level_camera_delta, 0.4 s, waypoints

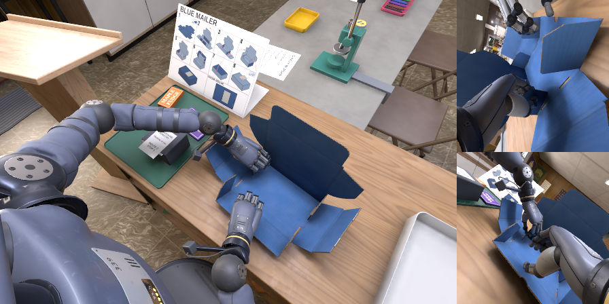R 12 712 245, 13 89 44, 24 -46 86, 36, tips 15 21 124, 21 73 126, 4 73 125, -13 73 121, -28 75 109. L 56 754 420, 39 90 22, -67 11 74, 0, tips 19 -52 118, 22 -64 123, 4 -61 119, -12 -81 122, -28 -83 109. Base. Camera 794, -4 85 53, 100 4 0

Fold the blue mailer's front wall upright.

R472522497508531497501t500500499i500500499m500499500l500500500 L499505500500500501500t503479486i499514495m501509497r500500500l500500500 B500500500
